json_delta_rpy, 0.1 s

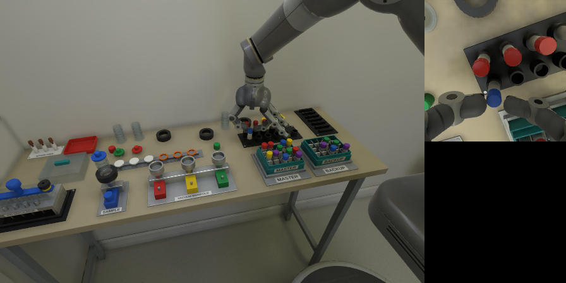R 545 306 61, 0 0 -100, -36 -93 0, 18, tips 0 -22 158, 30 123 159, 0 20 160, -30 122 160. Base. Camera -103 547 554, 77 -12 -62, -18 -98 -4

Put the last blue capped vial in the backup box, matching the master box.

{"arm": {"position": {"x": -0.1, "y": -0.2, "z": 0.4}, "grip": 0.10, "thumb": {"thumb_x": 0.0, "thumb_y": 2.6, "thumb_z": 0.0}, "middle": {"middle_x": 0.0, "middle_y": -1.5, "middle_z": 0.1}}}
